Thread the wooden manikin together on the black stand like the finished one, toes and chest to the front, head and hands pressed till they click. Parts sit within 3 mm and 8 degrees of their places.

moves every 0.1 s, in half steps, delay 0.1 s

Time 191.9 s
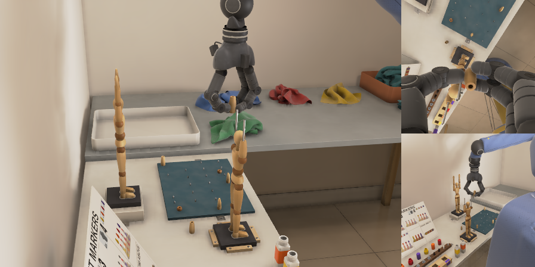C523 R523595514500600500584500554008t500484658i515514660m485514660e595484593

R511472459500506500500e510466462
R508492473499504498500e506478477
R504500485
hold
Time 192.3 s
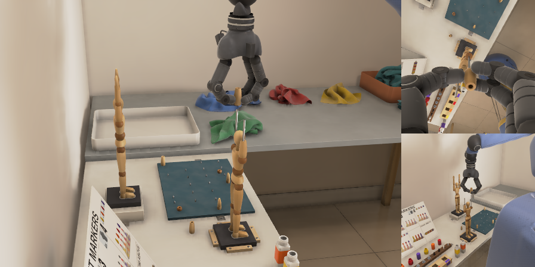C523 R525590506500600500586500551008t500484658i515514660m485514660e596478587

hold
hold
hold
hold
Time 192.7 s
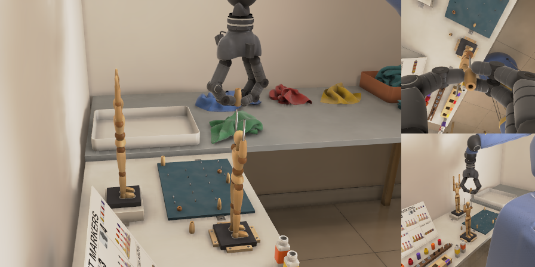C523 R524590506501600500586500551008t500484658i515514660m485514660e596478587

R503502498504500502500
R502506499508500504500
R503506498508500504500
R502508496508500504500
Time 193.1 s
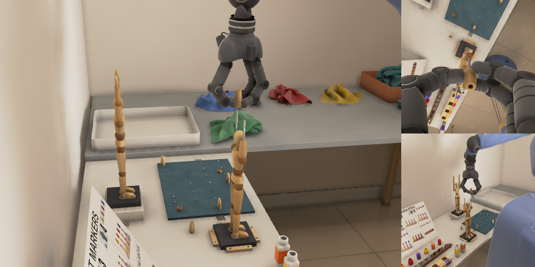C523 R525592506498600504586499551008t500484658i515514660m485514660e596477585

R501510497
R501512497
R502516499
R503522498
